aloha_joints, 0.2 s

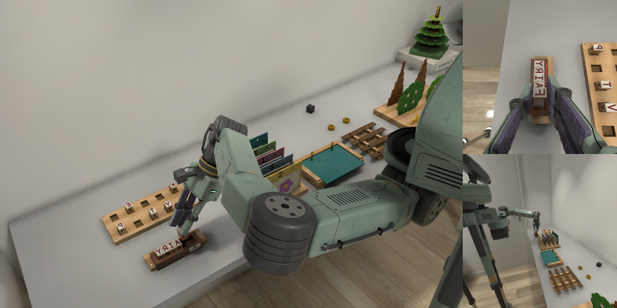R joints -78 108 91 125 107 95 -117, 656 234 88, 20 55 -81, 94 -34 1, 21. Torso joints 619. Base. Camera 115 677 814, 51 -61 -61, -79 -61 -6
[-1.359, 1.894, 1.594, 2.176, 1.874, 1.651, -2.049, 0.18, 0.619, 0.000, 0.000, 0.000]

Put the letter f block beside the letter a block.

[-1.362, 1.893, 1.595, 2.180, 1.875, 1.650, -2.050, 0.13, 0.619, 0.000, 0.000, 0.000]
